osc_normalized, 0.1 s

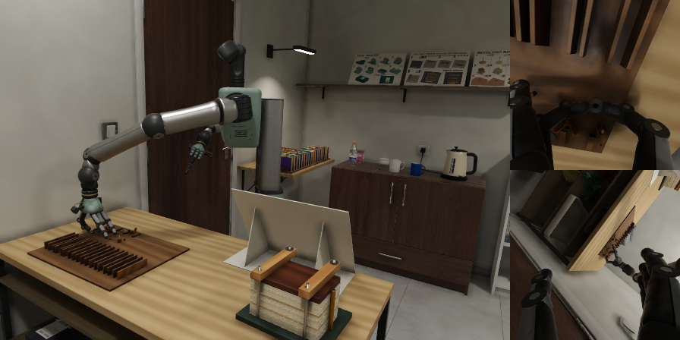R 280 -223 201, 34 76 -56, -31 65 69, 126, tips 0 -76 145, 23 74 147, 0 74 147, -23 74 147. L 666 297 23, 0 2 -100, 87 -50 -1, 16, tips 0 19 129, 23 -94 136, 0 -15 130, -23 -95 136. Base. Camera 247 1756 592, -16 -97 -21, -99 16 4

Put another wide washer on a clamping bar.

[-0.002, 0.001, 0.001, 0.000, 0.000, 0.000, -1.00, 0.000, 0.000, 0.000, 0.000, 0.000, 0.000, 0.000, 0.000, 0.000, 0.000, 0.000, 0.000, 0.000, 0.001, 0.087, 0.000, 0.000, 0.000, 0.98, 0.000, 0.000, 0.000, 0.000, 0.000, 0.000, 0.000, 0.000, 0.000, 0.000, 0.000, 0.000, 0.000, 0.000, 0.000]
